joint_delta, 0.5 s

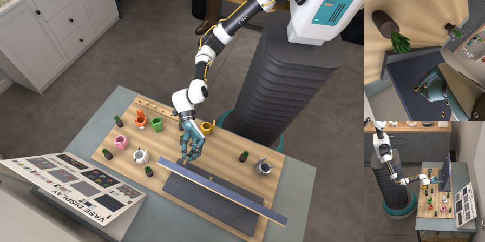R joints 7 40 91 76 -40 -147, 572 -418 150, 97 -19 -17, 9 88 -47, 0, tips 15 40 124, 24 51 125, 7 56 125, -10 43 56, -22 42 51. Torso joints 443. Base. Camera 856 -375 914, -49 -10 -86, -19 98 -1

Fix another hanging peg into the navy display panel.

R529486465505485474500t501509497i499497499m500495498r500500500l500500500 B500500500
